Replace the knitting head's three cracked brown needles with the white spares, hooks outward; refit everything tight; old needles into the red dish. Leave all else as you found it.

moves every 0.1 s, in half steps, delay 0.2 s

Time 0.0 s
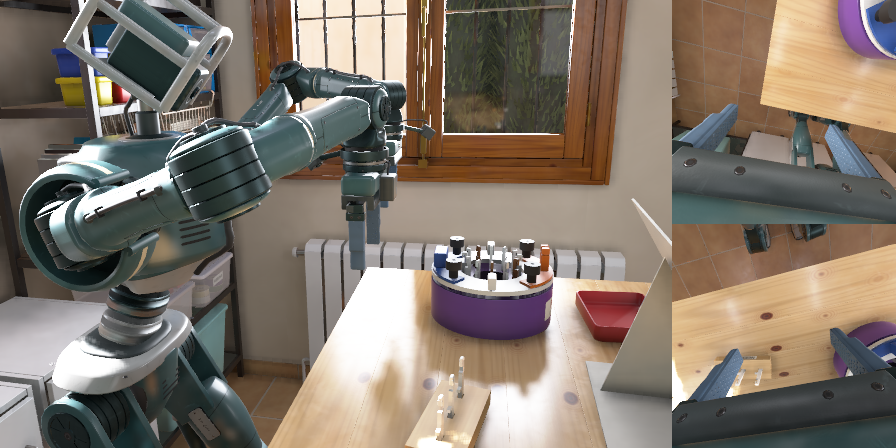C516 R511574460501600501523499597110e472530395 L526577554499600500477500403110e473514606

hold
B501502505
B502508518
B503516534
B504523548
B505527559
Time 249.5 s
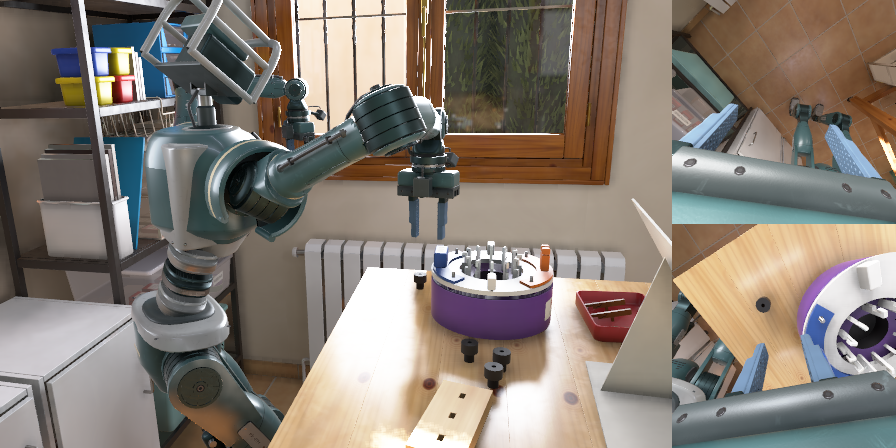C516 R543589526500600499593499463043e519524455 L472577662499600500549500413110e397516665

R494556535501402502500
R494564528502406503500
R496562519501424502500
R498548508503458501500
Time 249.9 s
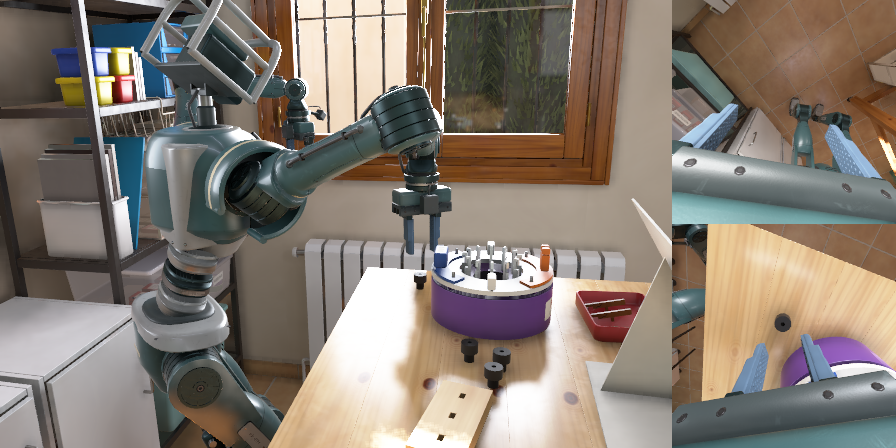C516 R542600534501600499593499536043e526524463 L472577662499600500549500413110e397517665

R499530503503484501500
hold
R500502500
hold
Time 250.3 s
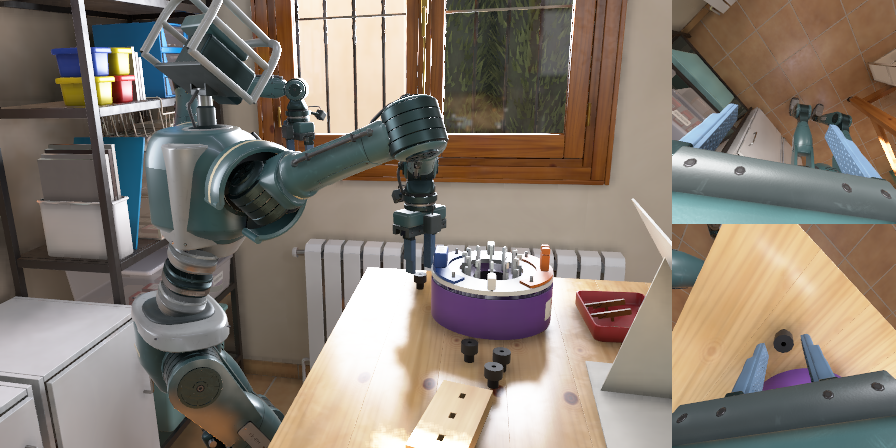C516 R541609536501600501579499562043e529528467 L472577662499600500549500413110e397517665

hold
R501506497500496500493e502510496
R501516494500492500500
R501528494
R501534497e506500513
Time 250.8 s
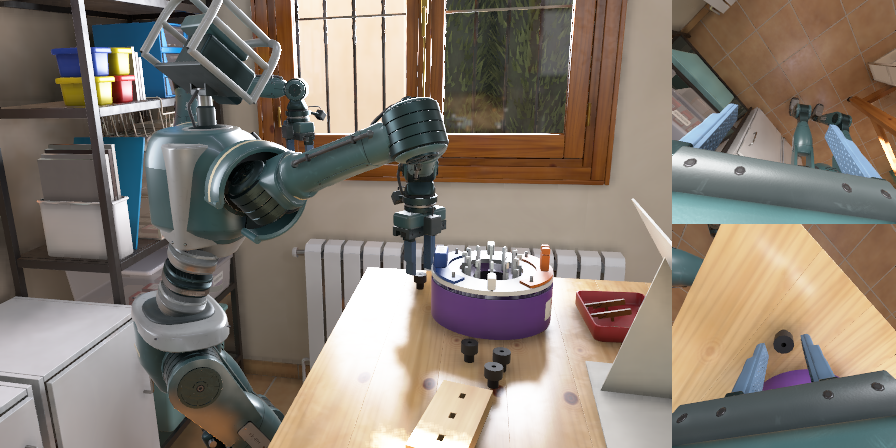C516 R541610535501600501578499563043e530529466 L472577662499600499549500413110e397517665

R500528500e505492516
R500516500e502492511
R500508500500500500485
R500502500
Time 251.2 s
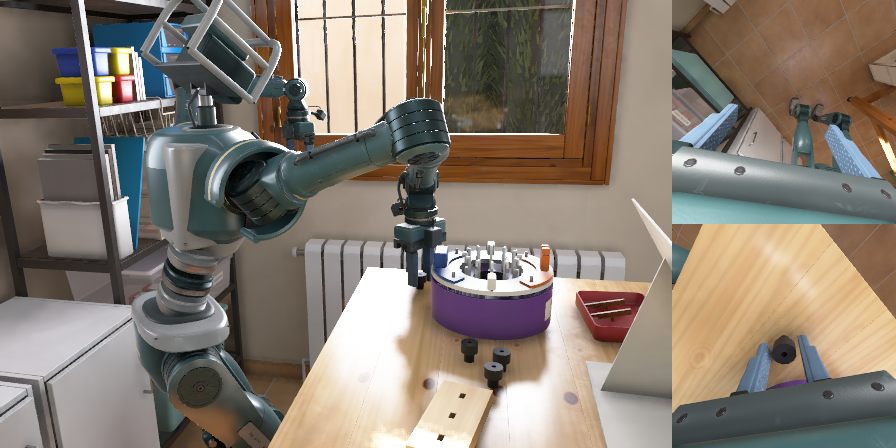C516 R542616535501600501577499564036e531529468 L472577662499600499549500413110e397516665

hold
R500496500500498500500
R500478500500494500500
R502458499500482500493
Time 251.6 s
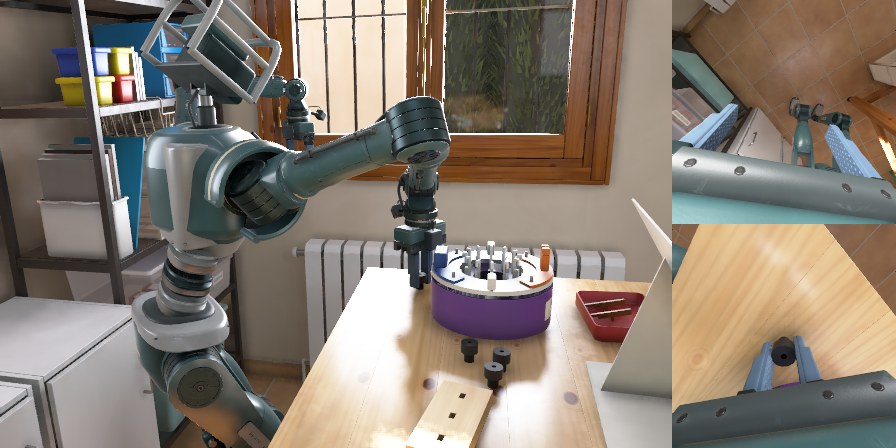C516 R542617535501600501577499564026e531529469 L472577662499600499549500413110e397516665

R509438492500450500500
R518426484498420501500
R524426478499406503500
R527432476499404503500e485510469
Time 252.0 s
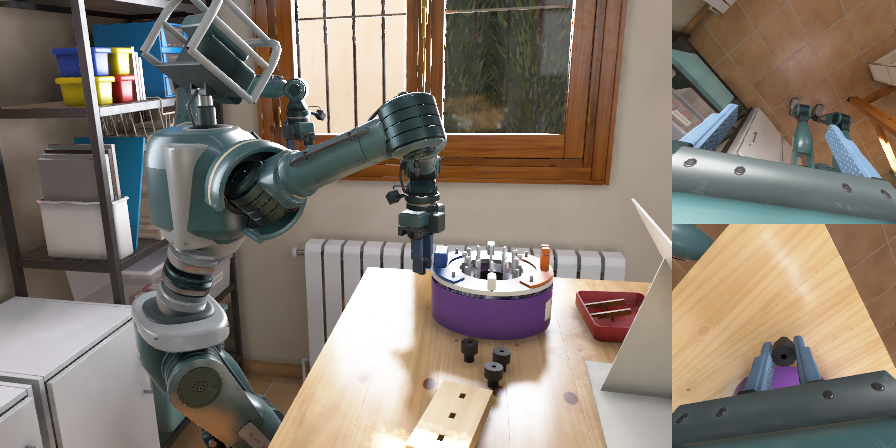C516 R543606534501600501556499583026e528527465 L472577662499600499549500413110e397516665

R532438472499402503500e488514474
R534444471498402501500e490510480
R536450470498402501500
R535456469499406503500
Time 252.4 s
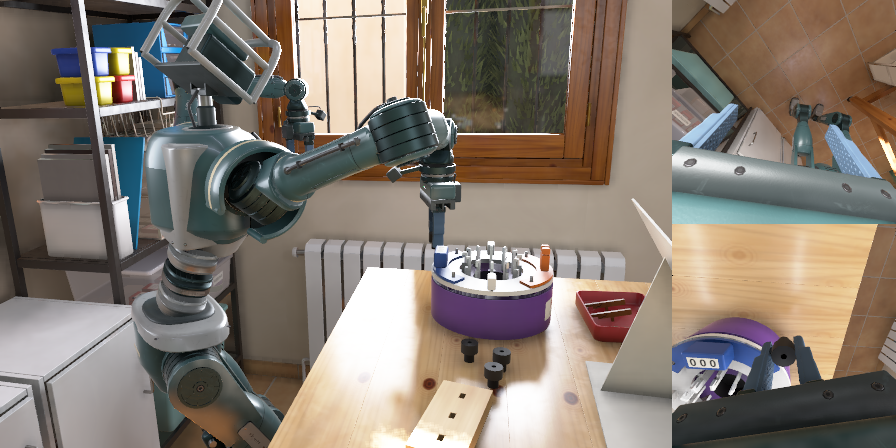C516 R550591528500600502486498599026e524528458 L472577662499600499549500413110e397517665

R530472472499422503500
R525488480500442500500
R514500489500468500500
R505504497500488500500
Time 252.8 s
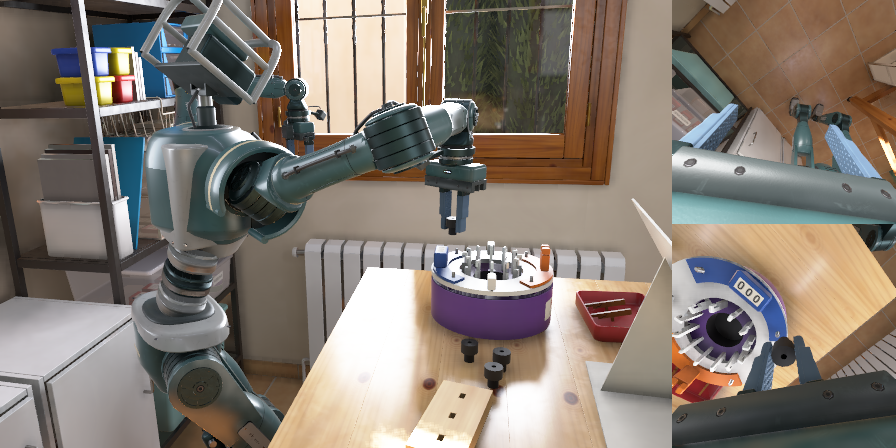C516 R556583522499600501430499571026e523530455 L472577662499600499549500413110e397517665

hold
R500500500
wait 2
R499502498
R498506497
R497508495
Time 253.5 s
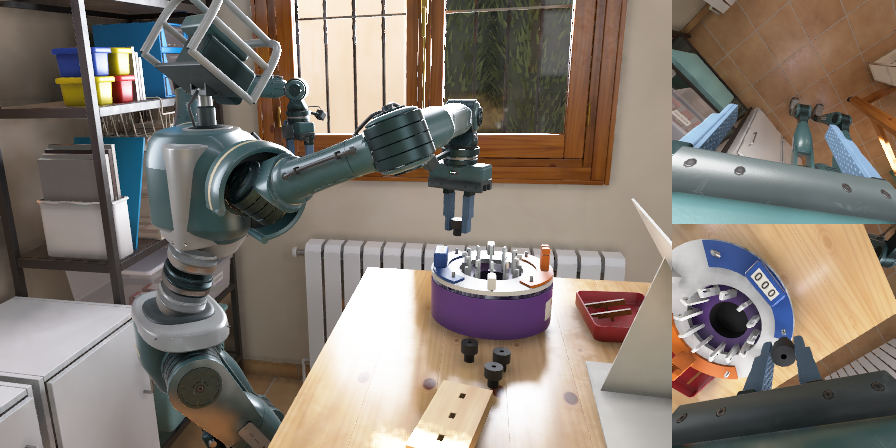C516 R558584521499600501423499564026e523531455 L472577662499600499549500413110e397517665

R498508497
R500510500
R500510500
R500510500
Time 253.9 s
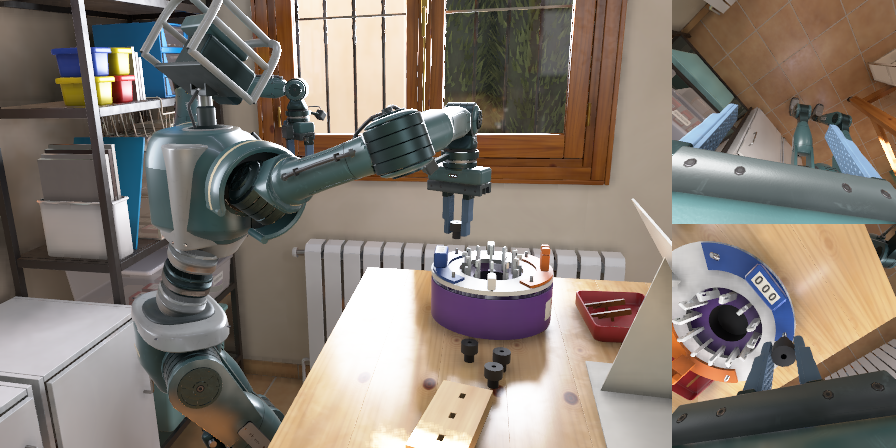C516 R557585520499600501423499564026e522532454 L472577662499600499549500413110e397517665

R500510500
R500510500
R500510500
R500512500
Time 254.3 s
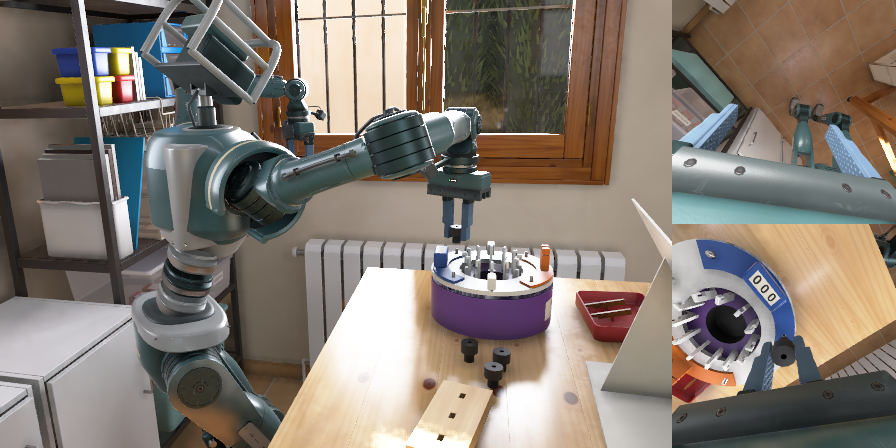C516 R557588520499600501423499564026e523532454 L472577662499600499549500413110e397517665

R500510500
R500510500
R500510500
R500510500
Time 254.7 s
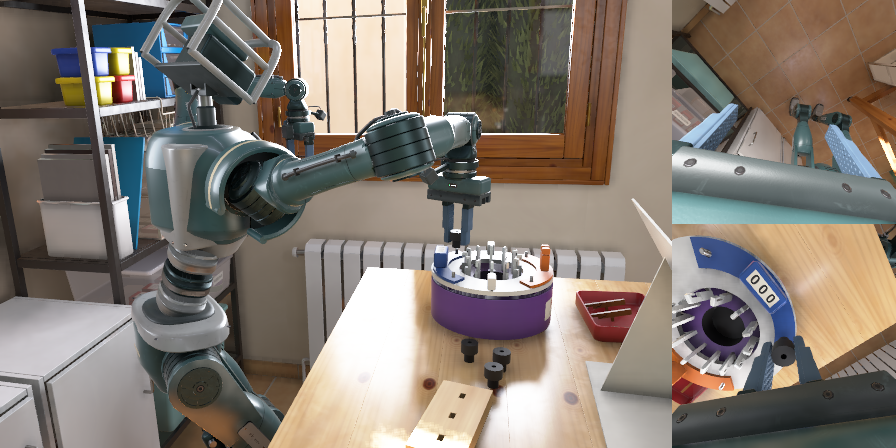C516 R557590520499600501423499564026e523533454 L472577662499600499549500413110e397517665

R500514500
R500518500
R502502499
R500500500
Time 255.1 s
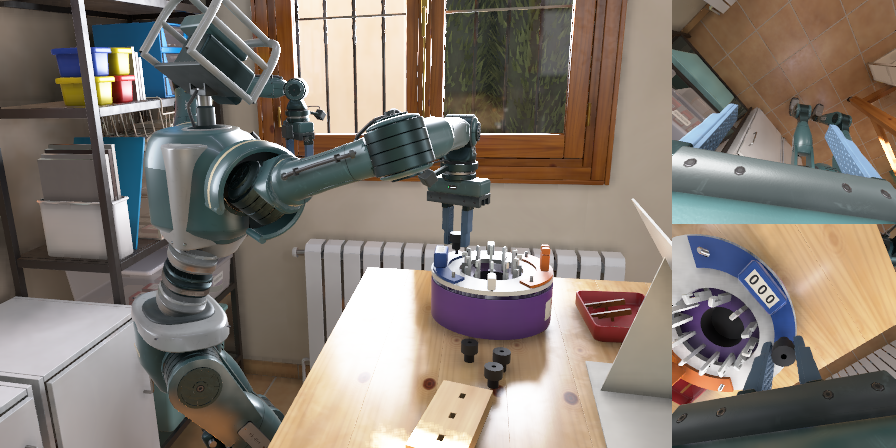C516 R557591520500600501423499564026e523533454 L471577662500600500549500413110e397517665

R500502500500500500500
hold
hold
hold
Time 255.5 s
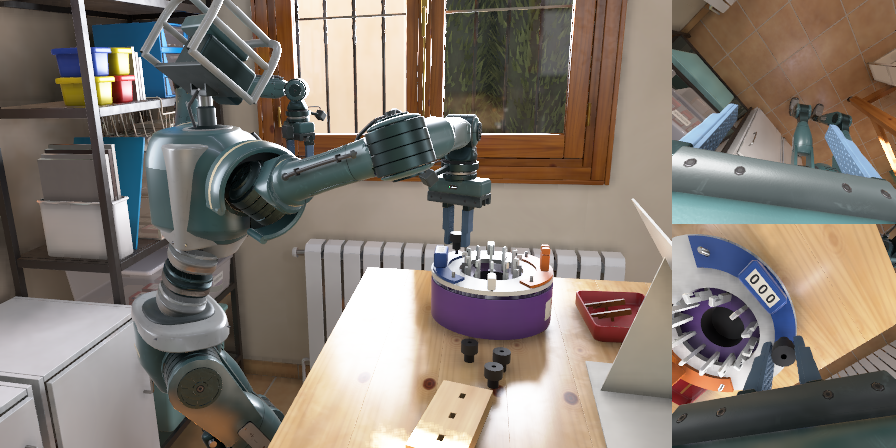C516 R557591520500600501423499564026e523533454 L472577662499600499549500413110e397517665

hold
R500504500
R500508500
R500510500
R500514500
R500516500
R503502501500500500500
R500502500
R500502500
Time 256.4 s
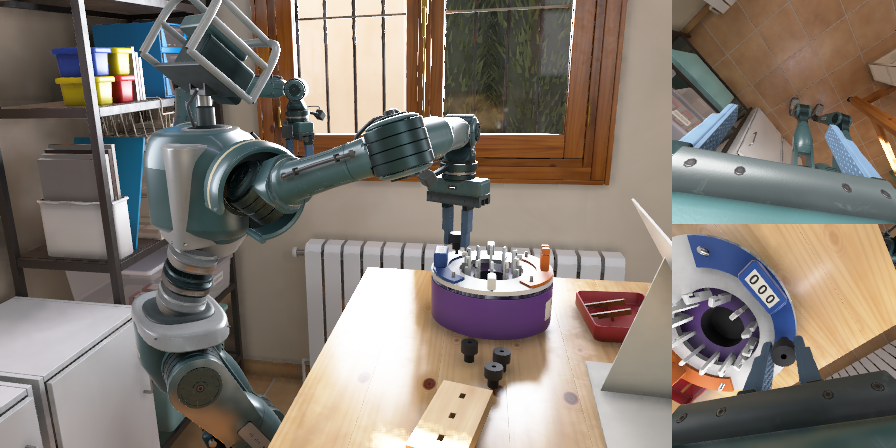C516 R557591520500600501423500564026e523533454 L471577662500600500549500413110e397517665

hold
hold
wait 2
R497502499499500503500
hold
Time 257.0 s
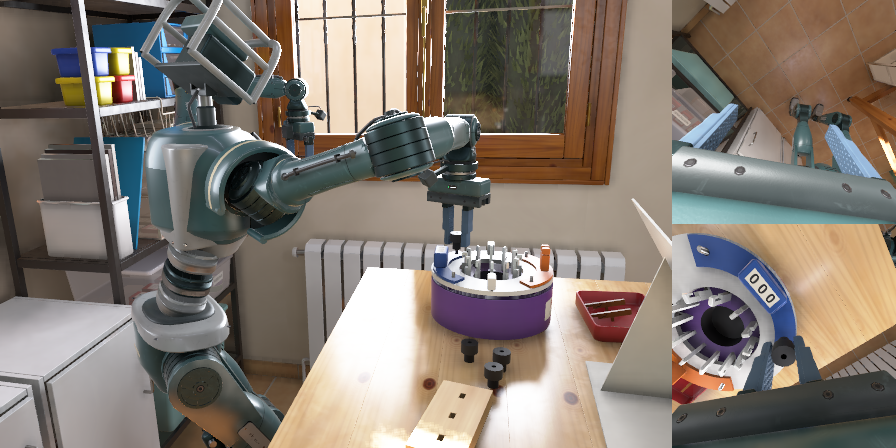C516 R557591520500600501423500564026e523533453 L472577662499600499549500413110e397517665

R500504500
hold
R499504498
R500504500
R501504502
hold
